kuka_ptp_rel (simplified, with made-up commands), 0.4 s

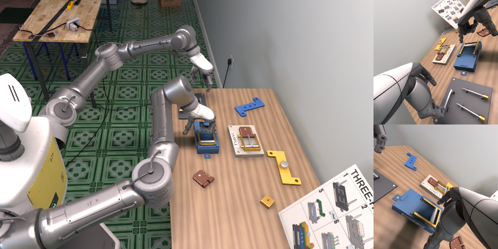R joints 104 4 -69 76 64 -94 89, 612 261 88, -5 -2 -100, 100 3 -5, 71, tips 9 -8 134, 16 112 134, 7 47 80, -11 43 71. L joints 52 87 -26 90 103 -76 -13, 630 522 113, 0 0 -100, -85 53 0, 37, tips 13 -14 134, 16 -87 136, 7 -47 80, -11 -43 72. Torso joints 467. Base. Camera 473 -526 870, 8 72 -69, 100 -4 7

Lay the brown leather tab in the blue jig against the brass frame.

R: PTP_REL {A1 -0.39, A2 1.35, A3 0.29, A4 1.88, A5 -0.33, A6 0.82, A7 -1.55}
R: GRIP(65.8)
R: SET_thumb({thumb_x 1.1, thumb_y 6.8, thumb_z 0.8})
R: SET_index({index_x 0.1, index_y -5.0, index_z 1.1})
L: PTP_REL {A1 0.02, A2 0.00, A3 -0.01, A4 0.05, A5 -0.03, A6 -0.01, A7 0.05}
L: GRIP(37.2)
